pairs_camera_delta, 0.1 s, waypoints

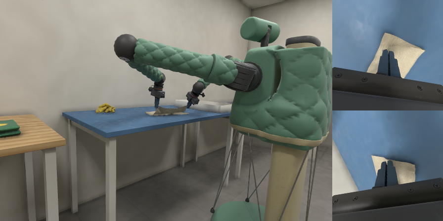R 185 -35 1570, -30 68 66, 49 71 -51, 2. L -72 -32 1388, -11 96 26, -64 -27 72, 1. Base. Camera 1040, 4 -99 -14

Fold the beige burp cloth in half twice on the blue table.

R: position x=-4 y=-14 z=+4 rotation rx=+0.6 ry=-0.5 rz=+1.1 grip=+1 | L: position x=-4 y=-15 z=+4 rotation rx=-1.2 ry=-0.5 rz=-0.9 grip=+1 | base forward=+0 left=-1 turn_left=+0.0
